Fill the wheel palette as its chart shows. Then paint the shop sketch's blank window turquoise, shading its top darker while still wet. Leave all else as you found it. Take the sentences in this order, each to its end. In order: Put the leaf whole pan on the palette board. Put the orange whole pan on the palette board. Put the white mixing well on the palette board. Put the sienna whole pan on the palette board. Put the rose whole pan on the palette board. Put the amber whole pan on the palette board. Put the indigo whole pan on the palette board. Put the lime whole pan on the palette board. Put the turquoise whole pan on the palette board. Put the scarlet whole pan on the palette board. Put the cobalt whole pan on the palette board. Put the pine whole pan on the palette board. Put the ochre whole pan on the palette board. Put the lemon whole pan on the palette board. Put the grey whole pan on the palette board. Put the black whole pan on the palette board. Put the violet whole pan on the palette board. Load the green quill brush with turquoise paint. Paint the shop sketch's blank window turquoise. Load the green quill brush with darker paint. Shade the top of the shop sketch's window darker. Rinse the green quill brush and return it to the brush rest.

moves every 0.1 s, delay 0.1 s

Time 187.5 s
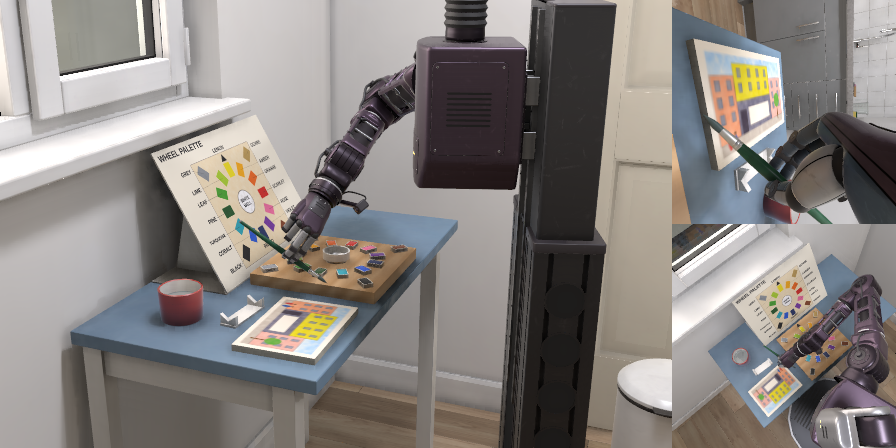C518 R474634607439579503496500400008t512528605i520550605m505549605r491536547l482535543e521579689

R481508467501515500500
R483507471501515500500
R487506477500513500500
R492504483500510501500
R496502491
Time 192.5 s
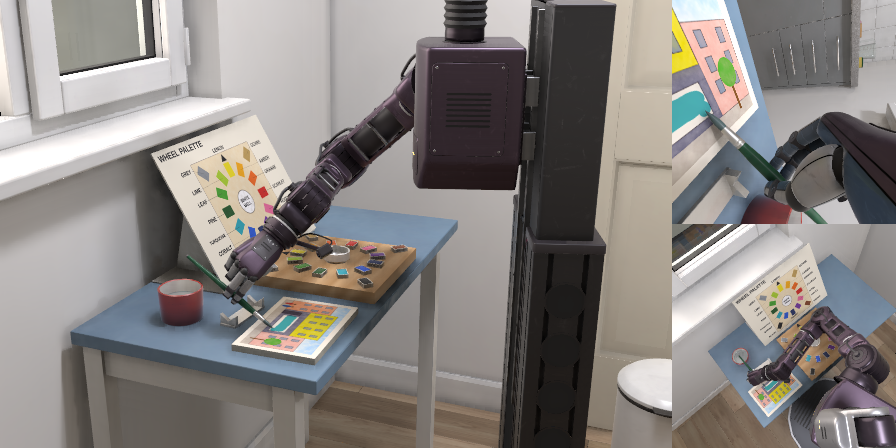C518 R453641580442579521466500406008t512528605i520549605m505549605r491536547l482535543e500602659

R509500523
R508500521
R506500515
R504500510
R503500505
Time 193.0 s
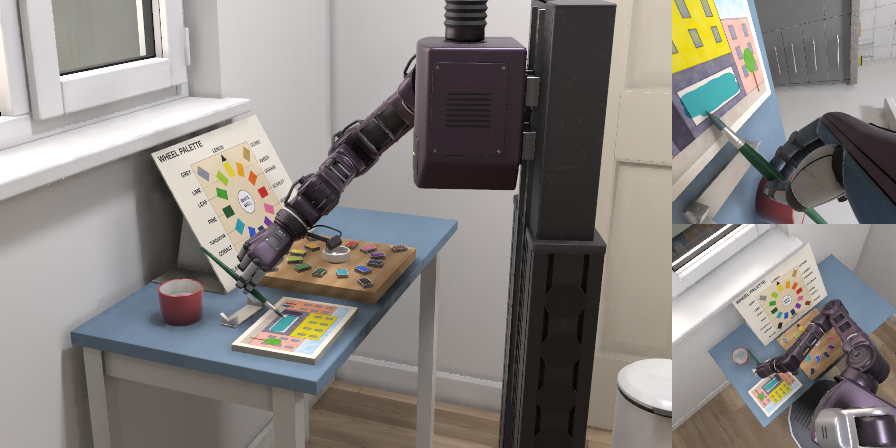C518 R458641591442579521466500406008t513528605i520549605m505549605r491536547l482535543e506599668

R501500502
R500500500
hold
hold
R498500500
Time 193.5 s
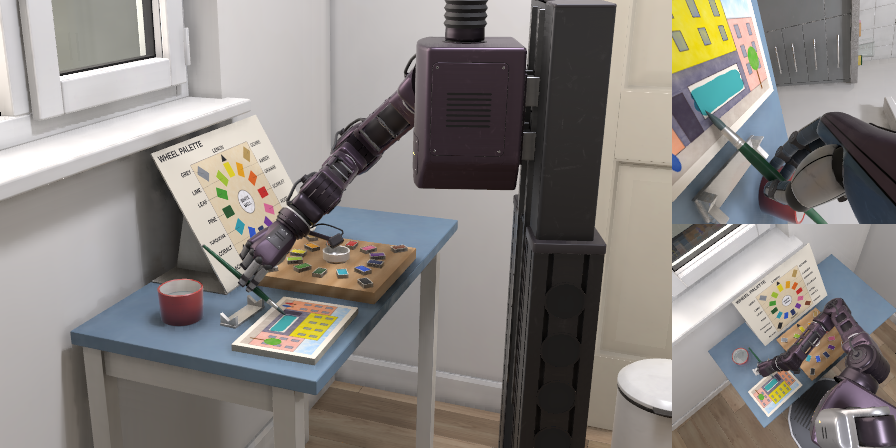C518 R458641593442579521466500406008t513528605i520550605m505549605r491536547l482535543e508598670

R496500499
R495500493
R494500486e489502489
R493500480
R491500476
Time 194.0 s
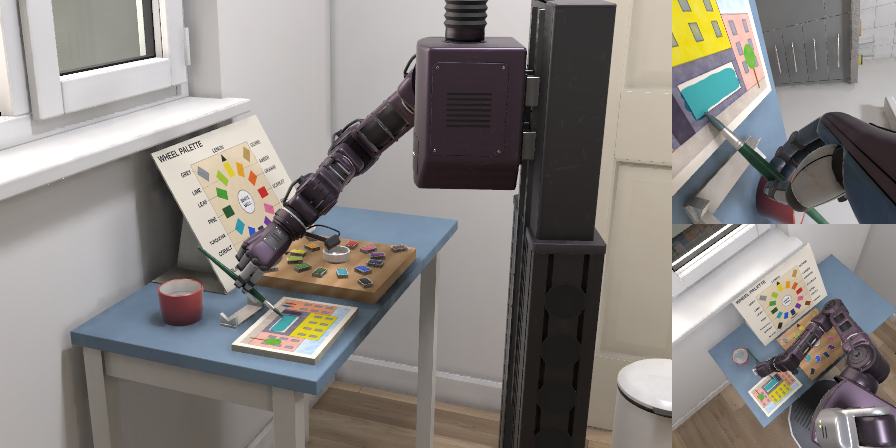C518 R456641590442579521466500406008t512528605i520549605m505549605r491536547l482535543e505599667

R492500475
R492499478
R494499483
R497499487
R501496492
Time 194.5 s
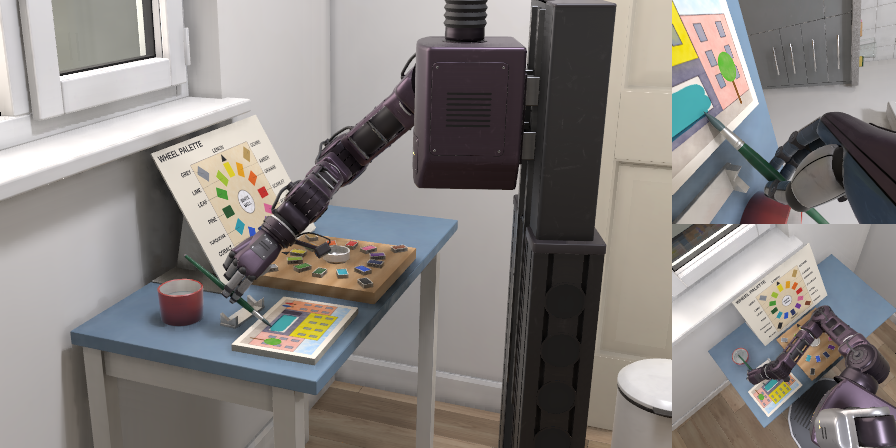C518 R452641580442579521466500406008t512528605i520549605m505549605r491536547l482535543e499602658

R506492494
R514492494
R519496493
R512504495
R500509499
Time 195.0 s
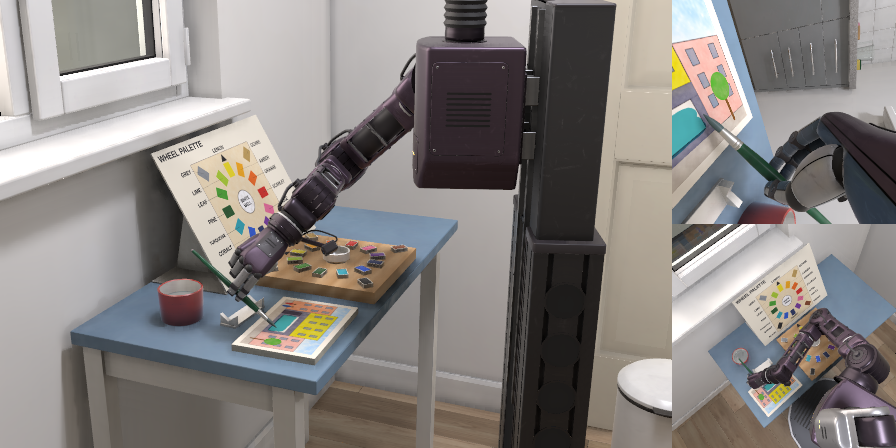C518 R457638577442579521466500406008t512528605i520549605m505549605r491536547l482535543e499603656

R491507503
R488503504
R489500503
R492499502
R499496500
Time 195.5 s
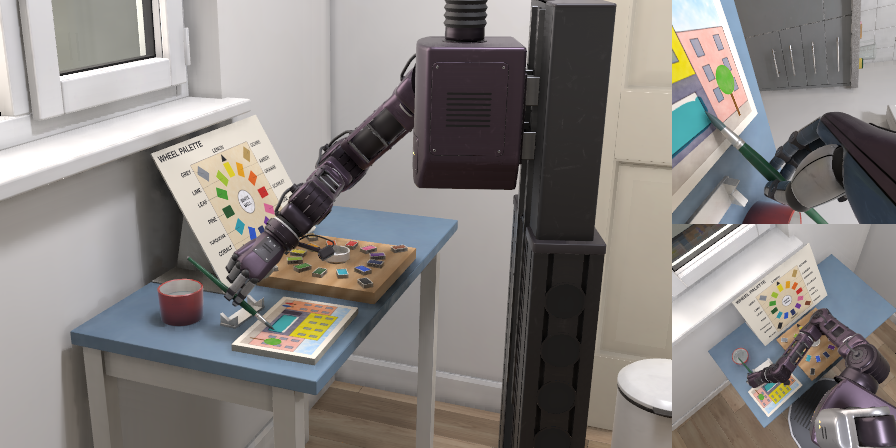C518 R454641578442579521466500406008t512528605i520549605m505549605r491536547l482535543e499603656

R506493497e497497500
R515493493
R519496491
R512503494
R501508500
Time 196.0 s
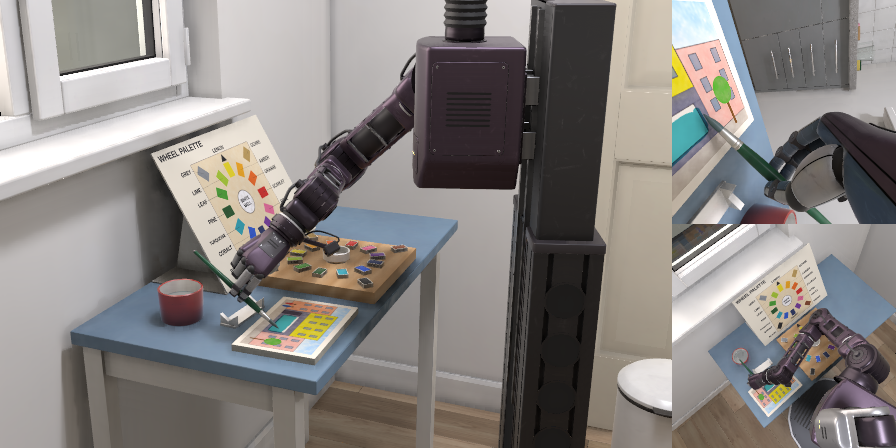C518 R458639576442579521466500406008t512528605i520549605m505549605r491536547l482535543e499603655

R499507507
R503503513
R507500519t500515494
R509500523
R509500523
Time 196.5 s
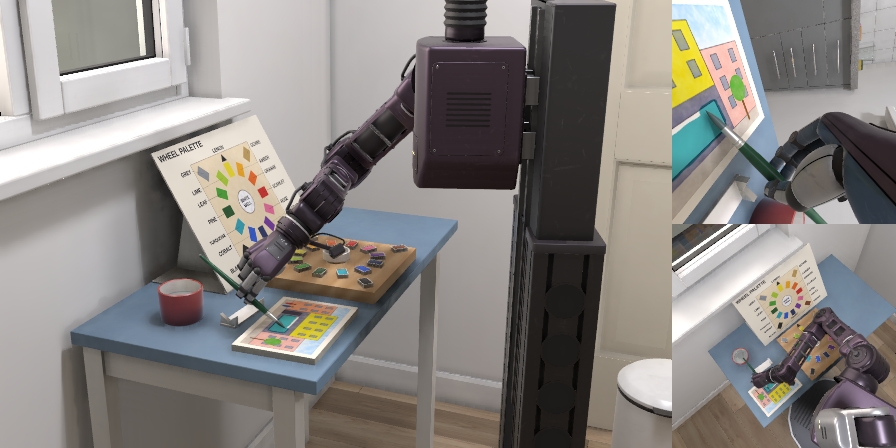C518 R459641581442579521466500406008t513528605i520550605m505549605r491536547l482535543e502603659

R508500521
R506500516
R505500510
R506496504
R505492500
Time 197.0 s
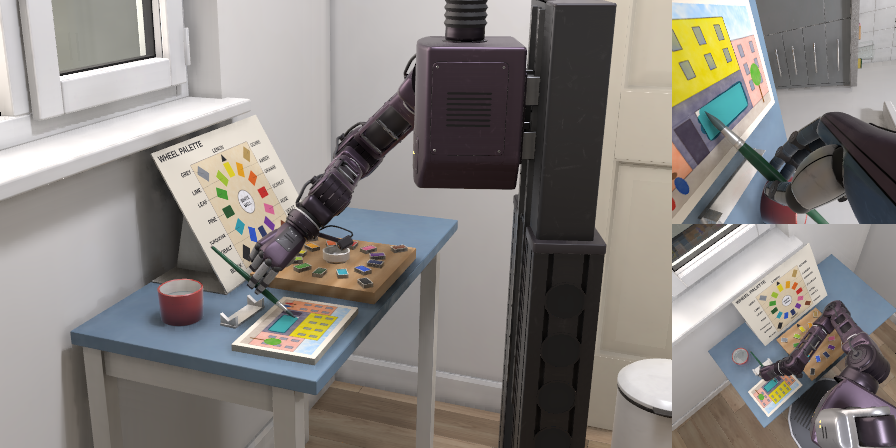C518 R463641590442579521466500406008t512528604i520549605m505549605r491536547l482535543e508600668

R494488504
R482488509
R484491508e492486506
R493496503
hold
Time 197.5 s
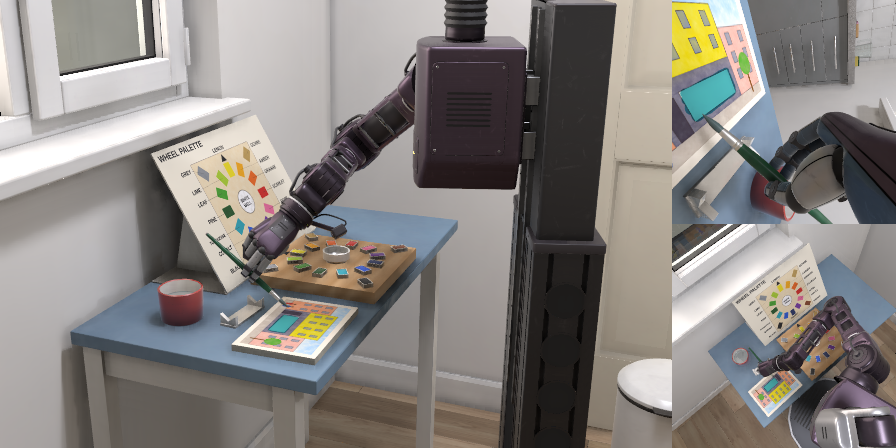C518 R459636593442579521466500406008t512528604i520549605m505549605r491536547l482535543e506596671

R500500499
hold
R503498502
R509495509500499500500
R516494517500496500500
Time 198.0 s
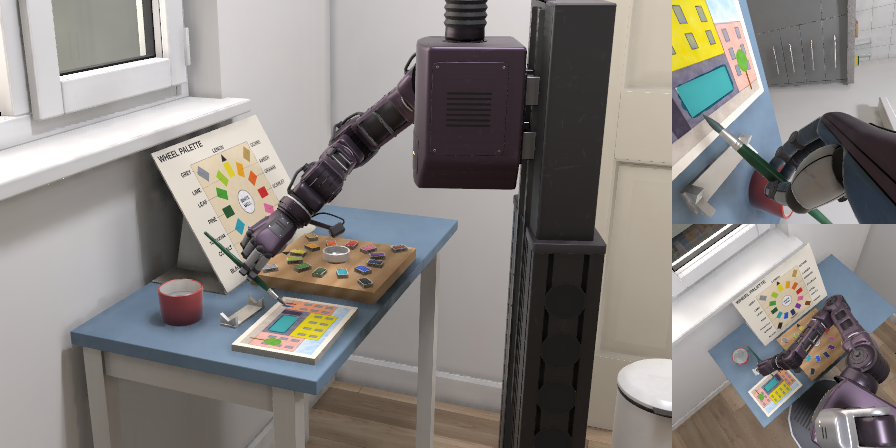C518 R459636593442579521466500406008t512528604i520549605m505549605r491536547l482535543e506595671

R523494524500491500500
R526495528500487500500
R527496530500485500500
R527496530500484500500
R527498529500485500500
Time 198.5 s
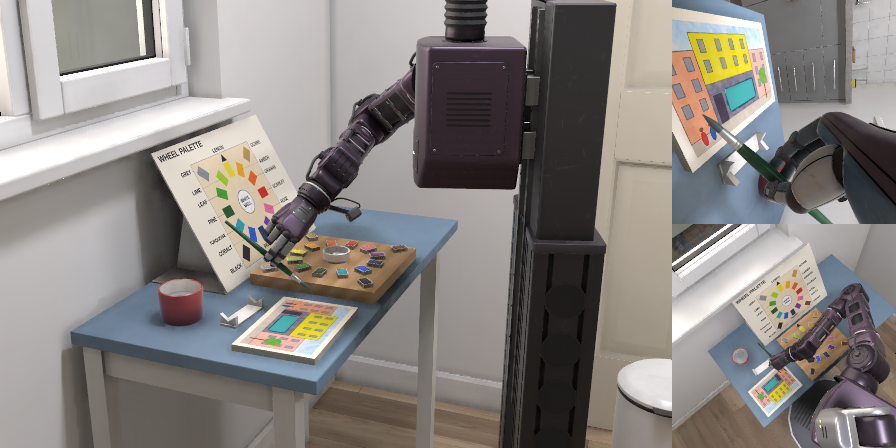C518 R469633605439579511481500402008t512528604i520549605m505549605r491536547l482535543e519584685

R526499529501485500500
R524499528501485500500
R520499523500486499500
R515499517500488499500
R506503510500492500500
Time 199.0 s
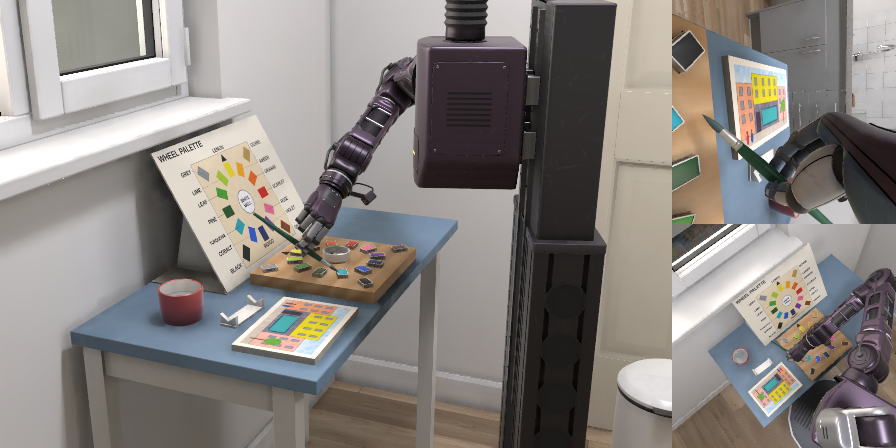C518 R482632619438579496507500400008t512528604i520549605m505549605r491536547l482535543e534566695

R497510503t501515495m500491495
R493512503500499500500
R495508509
hold
R501500496
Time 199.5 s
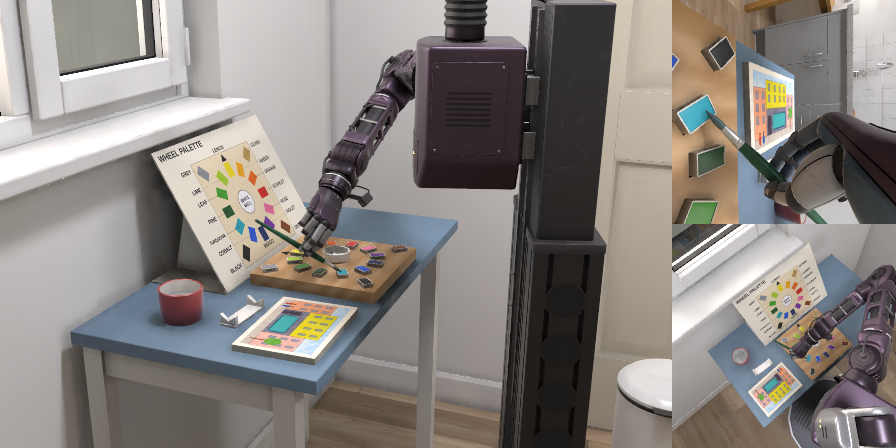C518 R482635623439579491514500401008t513528604i520549605m505548605r491536547l482535543e534564696

R501500493
R499500502
R499500505
R500500495
R503497489
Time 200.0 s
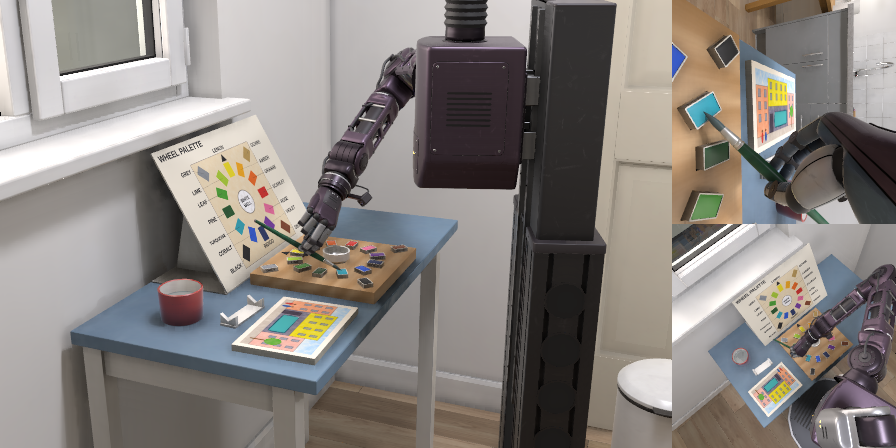C518 R481635624439579491514500401008t512528604i519549605m506548605r491536547l482535543e535563696

R505490491
R503487494
R498490491500501500500
R491497482500504500500
R485503471500509500500
